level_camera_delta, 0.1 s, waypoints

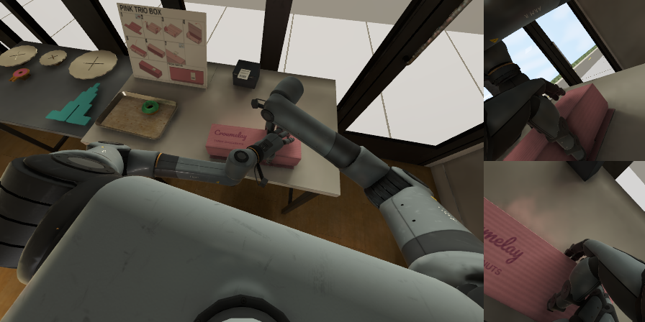R 109 553 368, -10 86 -50, 15 51 84, 85, tips 17 -3 124, 28 98 124, 6 99 125, -17 98 121. L 145 551 317, 40 85 34, -63 53 -56, 96, tips 19 17 120, 29 -106 123, 6 -107 125, -18 -107 121. Base. Head 19 64. Camera 612, 0 90 44, 100 0 0

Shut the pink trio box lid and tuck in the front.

R499505494508500498485t500500500i500496501m500496501r500499500 L499506501503500498496t494490503i500500500m500500501r500500500 B500500500 E501498
